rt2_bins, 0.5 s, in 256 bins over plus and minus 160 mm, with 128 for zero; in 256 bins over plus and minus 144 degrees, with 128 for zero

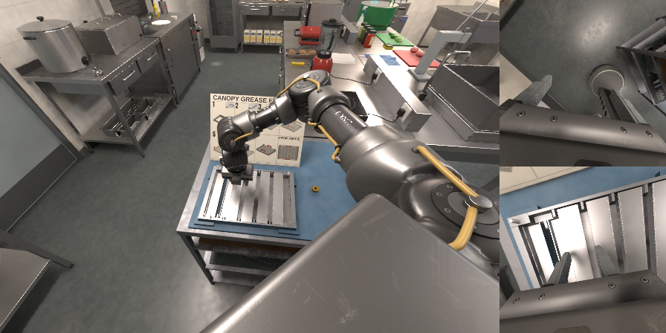R 536 -290 68, 19 -17 -97, -66 -75 0, 46. L 418 476 325, 0 0 -100, 0 -100 0, 110. Base. Head -35 48. Camera 115 -44 700, 55 -38 -74, -57 -82 0

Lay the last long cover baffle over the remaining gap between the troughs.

0 67 63 131 130 130 129 148 128 128 128 128 128 128 0 128 128 128 128 128
